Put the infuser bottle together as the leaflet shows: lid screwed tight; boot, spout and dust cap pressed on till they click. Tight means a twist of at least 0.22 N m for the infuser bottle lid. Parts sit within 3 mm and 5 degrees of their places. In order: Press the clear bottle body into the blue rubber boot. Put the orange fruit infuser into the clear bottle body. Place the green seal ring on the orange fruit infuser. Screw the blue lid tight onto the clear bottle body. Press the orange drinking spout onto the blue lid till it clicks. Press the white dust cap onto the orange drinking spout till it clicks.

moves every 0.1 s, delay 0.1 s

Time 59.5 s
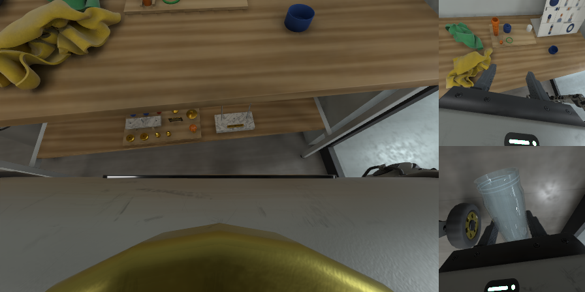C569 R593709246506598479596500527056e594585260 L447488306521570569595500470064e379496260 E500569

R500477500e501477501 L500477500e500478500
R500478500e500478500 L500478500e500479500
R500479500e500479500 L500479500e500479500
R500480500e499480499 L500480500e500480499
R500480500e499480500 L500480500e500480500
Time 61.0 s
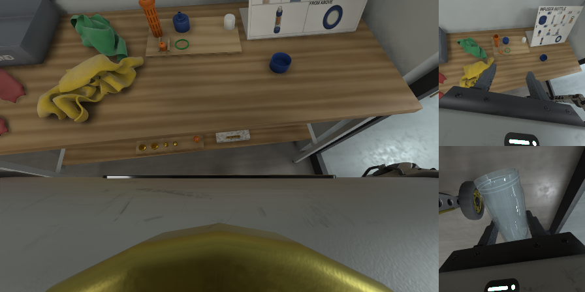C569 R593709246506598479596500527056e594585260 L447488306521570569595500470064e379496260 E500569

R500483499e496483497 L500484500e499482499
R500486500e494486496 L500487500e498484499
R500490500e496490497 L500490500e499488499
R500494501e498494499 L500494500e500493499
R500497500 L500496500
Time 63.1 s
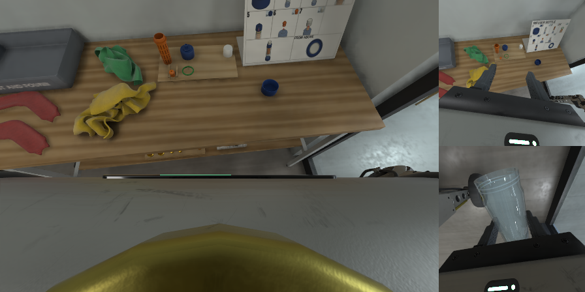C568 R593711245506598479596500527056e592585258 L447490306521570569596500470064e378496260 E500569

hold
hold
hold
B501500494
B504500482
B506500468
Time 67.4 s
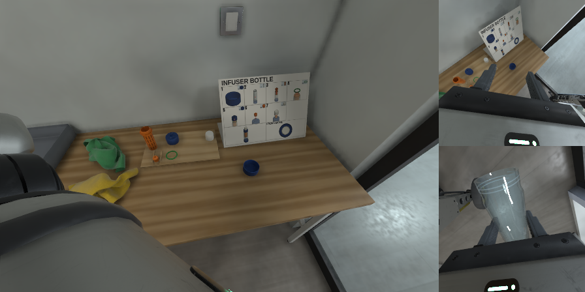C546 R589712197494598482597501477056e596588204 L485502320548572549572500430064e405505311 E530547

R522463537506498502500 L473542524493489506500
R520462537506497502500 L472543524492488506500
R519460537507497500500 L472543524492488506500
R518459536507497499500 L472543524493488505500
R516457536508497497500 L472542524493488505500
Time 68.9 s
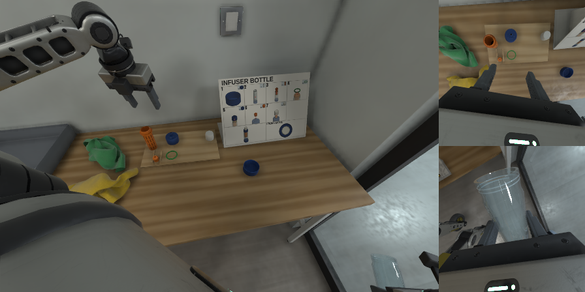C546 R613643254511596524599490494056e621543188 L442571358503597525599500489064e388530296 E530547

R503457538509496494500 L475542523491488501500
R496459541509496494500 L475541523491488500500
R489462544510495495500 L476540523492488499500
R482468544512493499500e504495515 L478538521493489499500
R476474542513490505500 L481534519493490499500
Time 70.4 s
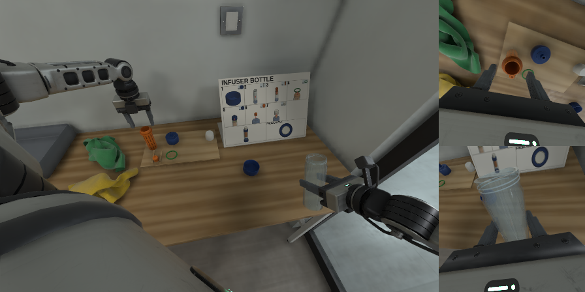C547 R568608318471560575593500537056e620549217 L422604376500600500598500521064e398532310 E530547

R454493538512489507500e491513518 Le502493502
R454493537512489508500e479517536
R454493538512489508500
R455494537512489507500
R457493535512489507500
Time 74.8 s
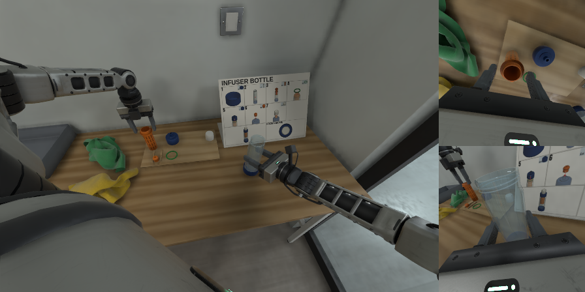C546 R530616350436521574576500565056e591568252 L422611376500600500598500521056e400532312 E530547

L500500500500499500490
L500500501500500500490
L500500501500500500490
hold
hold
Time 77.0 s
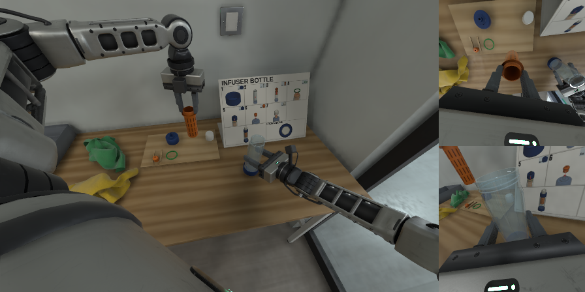C546 R530616350436521574576500565056e591568252 L477575361500600500598500482038e416521324 E530547

L551480487500509500500e538487514
L551480487500509499500e540487512
L551479487500508499500e542486509
L551479487500508500500
L551480486500509500500
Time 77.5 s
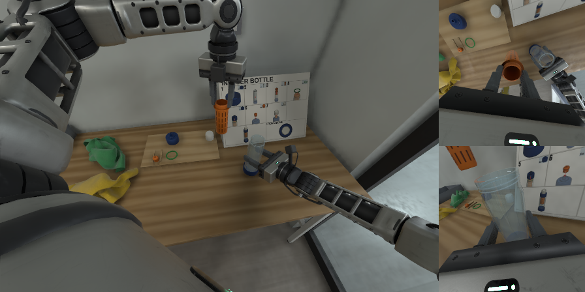C546 R530615350436521574576500565056e591568252 L505564354500600500594500467038e437513331 E530547

L551480486500509500500
L549483487500509499500
L538501491500509499500
L524519494500508500500e521505500
L510524498500506500500e508507501
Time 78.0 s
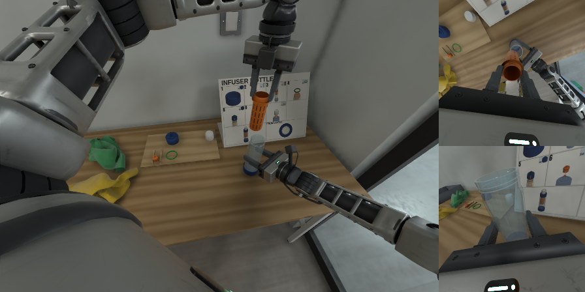C546 R529615350436521574576500565056e591568252 L530556347500600500588500452038e460509331 E530547

L503517500500504499500
L500510500
hold
hold
hold
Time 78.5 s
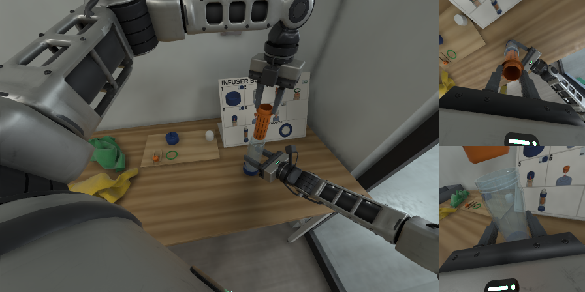C546 R530615350436521574576500565056e591568252 L533564346500600500584500446038e462512332 E530547

hold
R501502500 L499504501
R501501500 L499508502500500501500
L499511501
L500512500
L500516500
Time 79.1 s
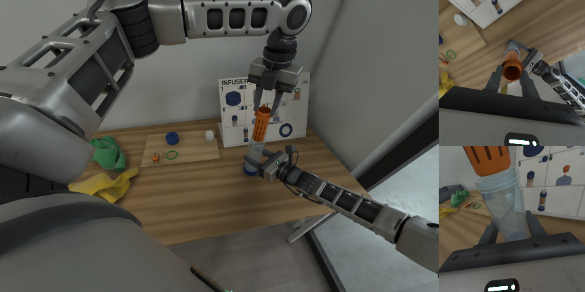C546 R530615350436521574576500565056e591568252 L532568346499600500584500446038e462513332 E530547

L500520500
L500525500
L500528500
L501529500e501510501
L501528500
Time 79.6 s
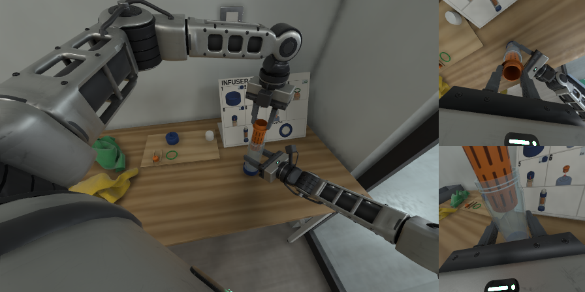C546 R530615350436521574576500565056e591568252 L532580346499600500584501446038e462519333 E530547

L501525500
L500521500
L500515500
L500511500
L500507500
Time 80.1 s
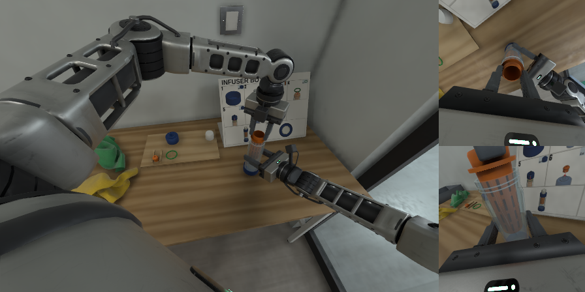C546 R530615350436521574576500565056e591568252 L533591346499600500584500446038e463524333 E530547

L500504501
L500502501
hold
hold
L500501500500500500517
hold
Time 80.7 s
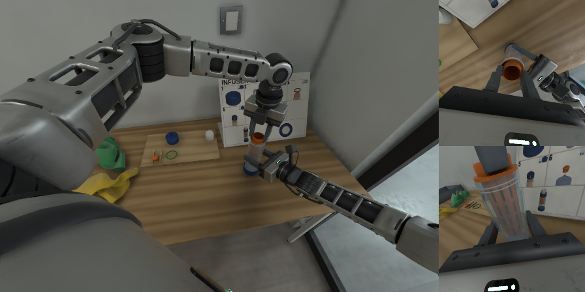C546 R530615350436521574576500565056e591568252 L533592346499600500584500446038e463525334 E530547

hold
hold
L500491500500501500500
L500476500500502500500
L494466502500504500500
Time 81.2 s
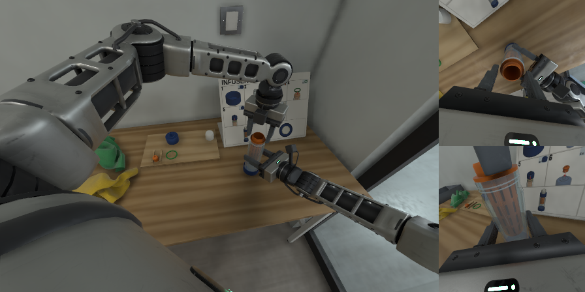C546 R530615350436521574576500565056e591568252 L533591346499600500584500446055e463524333 E530547

L483466504500507500500e482482500
L470481506500508500500e470487500
L459505508500507500500
L453523510500506500514
L452529511500505500500
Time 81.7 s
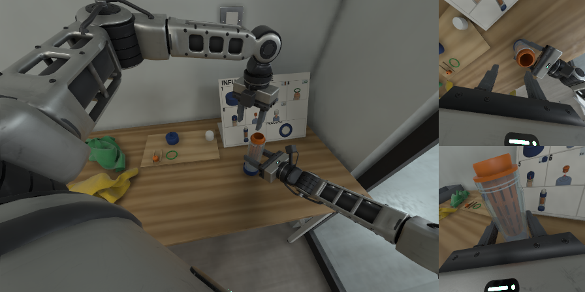C546 R530615350436521574576500565056e591568252 L521581349500600500577500437055e451519334 E530547

L452529510499505500500
L452529510499506501500
L452529510500506500500e463511490
L452529510500506500500e465508488
L452528510500505500500
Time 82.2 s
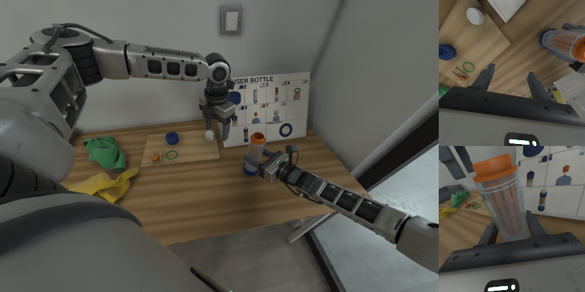C547 R530615350436521574576500565056e591568252 L495596354500600500570500429069e429527330 E530547

L452528510500505500500
L452529510500506500500
L452529511500506500500
L452528510500505500500
L452528510500505501500
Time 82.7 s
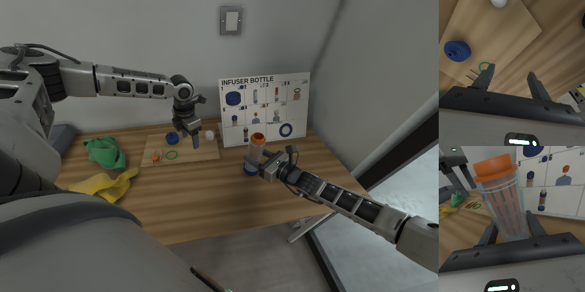C546 R530615350436521574576500565056e591568252 L470611360500600500562499422069e413532322 E530547

L455528510500506501500e487504490
L460528509501505500500e491502493
L471526507501504500500e495504495
L486521503500503500500
L497514501
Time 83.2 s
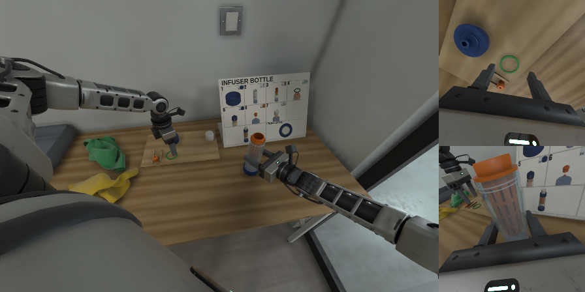C546 R530616350436521574576500565056e591568252 L447627364500600500555500417069e406535318 E530547

L501506500
hold
hold
L500508500
L499515499
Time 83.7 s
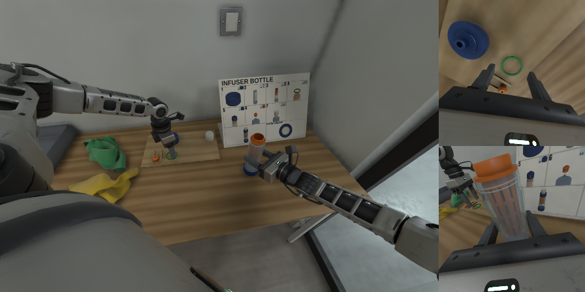C546 R530616350436521574576500565056e591568252 L447630365500600500554500416069e407537318 E530547

L499517499
L500513500
L500508499
hold
hold
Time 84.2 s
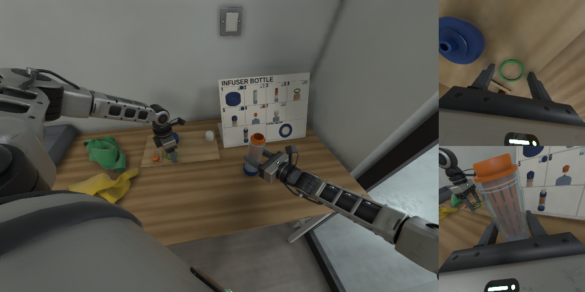C546 R530616350436521574576500565056e591568252 L446637364500600500554500416069e409539319 E530547

L500500500500500500460
L500500501500500500460
L500500501500500500460
L500500500500500500490
L500500500500500500490
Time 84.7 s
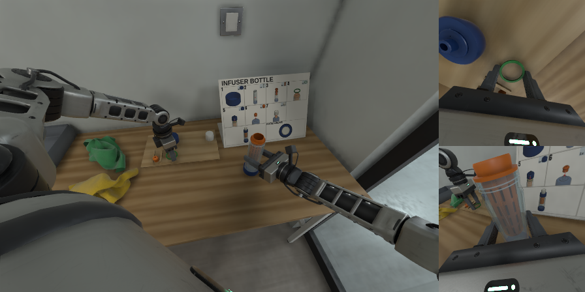C546 R530616350436521574576500565056e591568252 L446637364500600500554500416050e409539319 E530547

L500500500500500500490
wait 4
L500485500
L503469500500499500500
L515460498500498500500
L529461494500497500500
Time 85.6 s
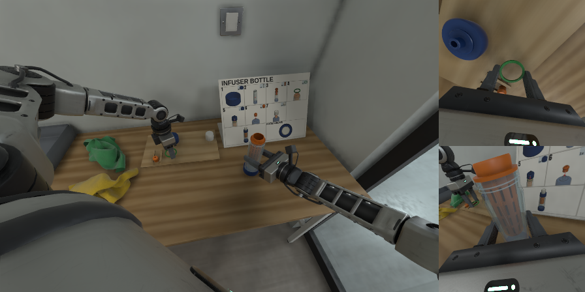C546 R530616350436521574576500565056e591568252 L447631364500600500554500416050e407537318 E530547

L541465492e508488508
L547470491499498500500
L550472490499498500500
L550473490500497500500
L550473490
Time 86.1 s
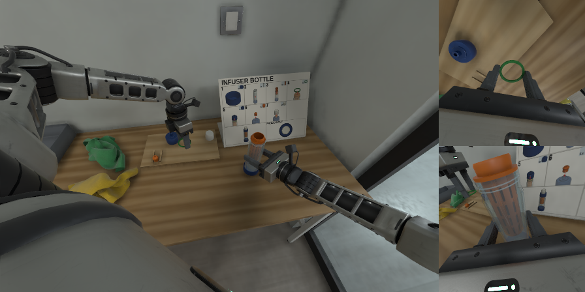C546 R530615350436521574576500565056e591568252 L468612360500600500558500418050e412531322 E530547

L550472490500498500500
L549473490499498500500
L549473490499497499500e535488514
L549473491
L550472491500498500500
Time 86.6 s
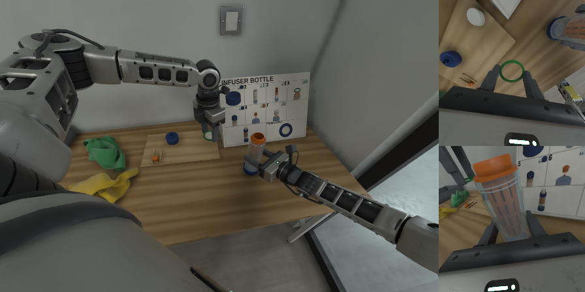C546 R530615350437521574576500565056e591568252 L494597354500600500562500421050e428527330 E530547

L550473490500498500500
L550473490500498499500
L549473490500497499500e542485502
L547476490
L538494493501498500500
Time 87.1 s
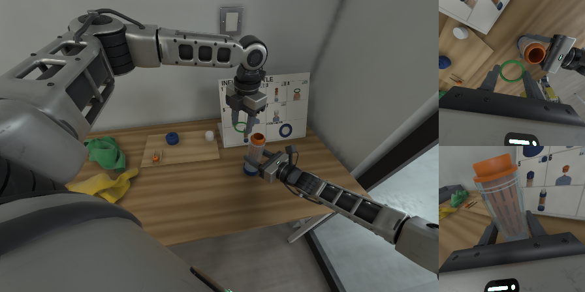C546 R530616350437521574576500565056e591568252 L521583349501600500565499424050e450521334 E530547

L525514495500498500500
L512522498500498499500
L504517500
L500509501
hold
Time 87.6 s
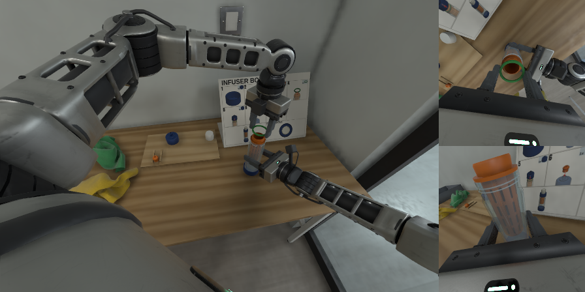C546 R530615350437521574576500565056e591568252 L533586346501600500567499426050e462522333 E530547

L500501500
hold
L500500500
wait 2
L500505500498500499500
L500510500496500498500
L500511500
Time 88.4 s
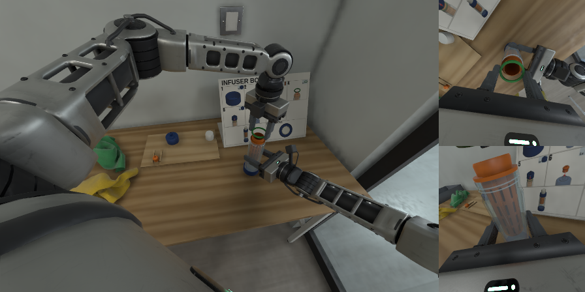C546 R530615350437521574576500565056e591568252 L532588346502600498567497426050e461523334 E530547

L500509500
L500507500
L500505500
L501503500
L501502500
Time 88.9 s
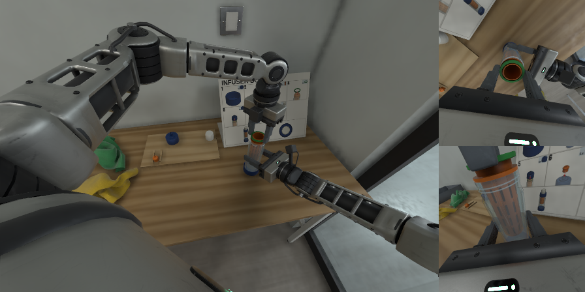C546 R530615350437521574576500565056e591568252 L533592346503600497567496426050e461526334 E530547

L501502500
L501503500
hold
L500501500
hold
hold
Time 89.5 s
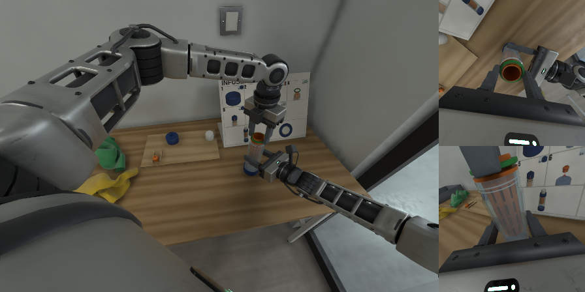C546 R530615350437521574576500565056e591568252 L533593346503600497567496426050e461527334 E530547

L500500500500500500516
hold
hold
hold
L500493501500498500500
L500479501500495500500
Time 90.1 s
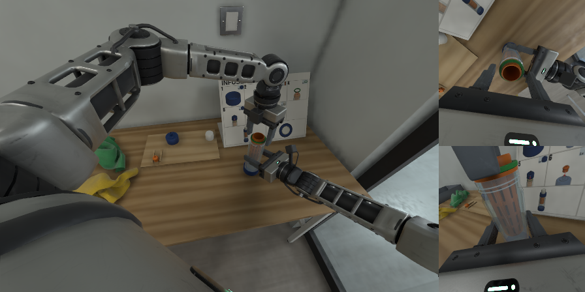C546 R530615350437521574576500565056e591568252 L533593346503600497567496426066e461527334 E530547

L496467502500492500500e494480499
L487461505500489501500
L475473511500487501500
L464496517500488501500
L456514521500489501514
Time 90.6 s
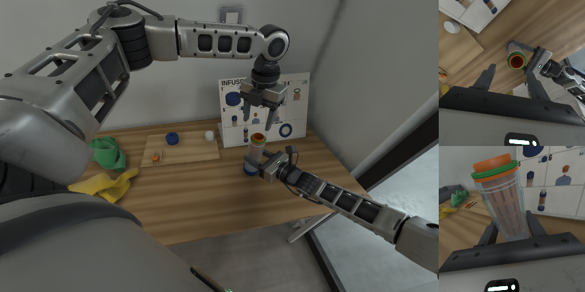C546 R530616350437521574576500565056e591568252 L528579349503600498578496438066e456519334 E530547

L454520522500489500500
L454521521500489500500e464507496
L454521521501490501500
L455520522501490501500
L455521521500490501500
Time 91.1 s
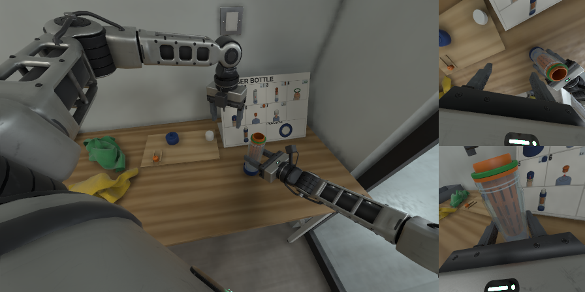C546 R530615350437521574576500565056e591568252 L504587360503600499589497455080e436523332 E530547

L454521521500490501500
L454521521500489501500
L455521522500489500500e480506492
L455520522500490500500
L455520521501490501500
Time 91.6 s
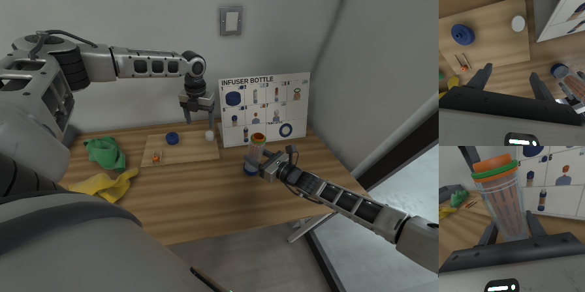C546 R530616350437521574576500565056e591568252 L479599371502600499596498473080e423528328 E530547

L454521521501489501500
L455520521500489501500
L455520522500490501500
L458521520500490501500
L463522517501490500500e502507502
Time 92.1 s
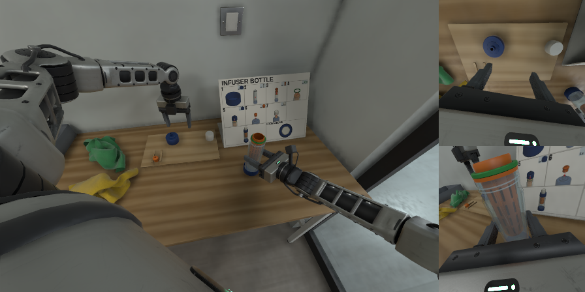C546 R530616350437521574576500565056e591568252 L455610382500600500600499492080e417533325 E530547

L474520512501493500500
L488517506501495501500
L498513502500497501500
hold
hold
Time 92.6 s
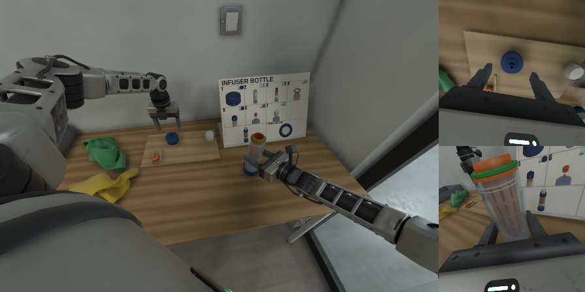C546 R530616350437521574576500565056e591568252 L444619388500600500600500504080e419537326 E530547

L500500500
hold
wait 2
L500510500
L500521500
L500527499
